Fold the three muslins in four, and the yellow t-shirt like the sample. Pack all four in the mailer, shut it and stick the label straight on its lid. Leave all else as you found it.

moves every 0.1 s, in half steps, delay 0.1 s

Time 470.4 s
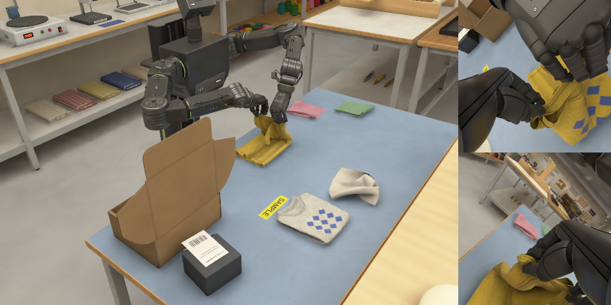C533 R522690609522595524562468572000t513528605i520541605m502539606r489538603l477540592e431658557 L540690593518596520563473572000t514464605i519453607m504455606r489462602l477460592e560632674

R458532455509500495500 L459532456504500493500e455512441
R462536456507500496500 L460536458504500493500
R465540459507500496500 L462540459504500493500
R464546462506500495500 L464542462506500495500e461550446
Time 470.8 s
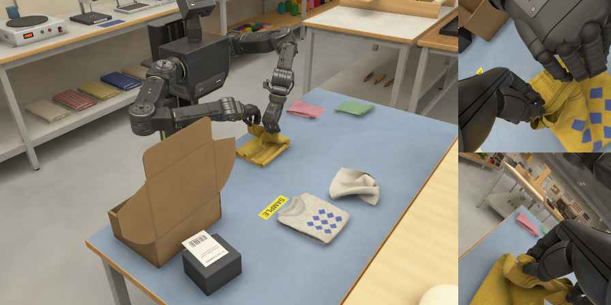C533 R515696600525592529561462570000t513528605i520541605m502539606r489538603l477540592e420663558 L533696584521595524562468571000t514464605i519453607m504455606r489462602l477460592e552634663

R466548464507500493500 L467548465506500495500e463562452
R469550466509500492500 L469550466506500495500e462570456
R473550471509500492500 L473550471506500492500e457562460
R478548477507500493500 L477546478506500492500e459556465
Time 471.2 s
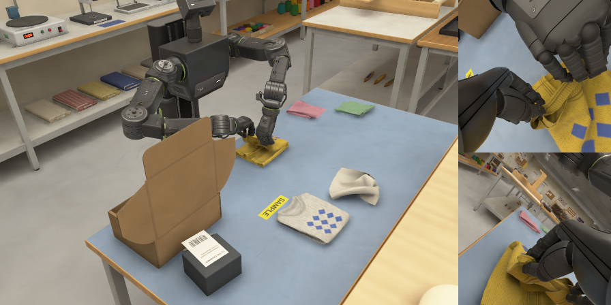C533 R509705593529589534559455568000t513528605i520541605m502539606r489538603l477540592e412667560 L527705577524593528561463570000t514464605i519453607m504455606r489462602l477460592e545644654

R482542484506500495500 L482540484504500493500e464548473
R489532491506500495500 L489532491503500494500
R493520496 L494520497
L499508501501500499500
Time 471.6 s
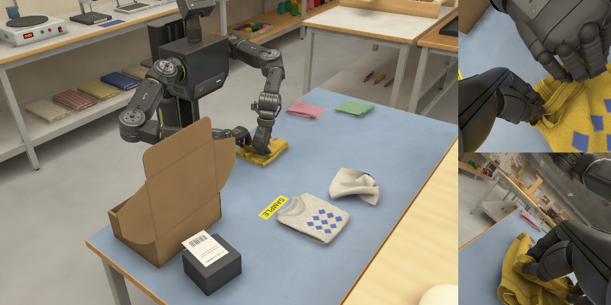C533 R506712590533587538557450566000t513528605i520541605m502539606r489538603l477540592e409671562 L524712574528591531560458569000t514464605i519453607m504455606r489462602l477460592e539652648

hold
hold
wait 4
R501498504
hold
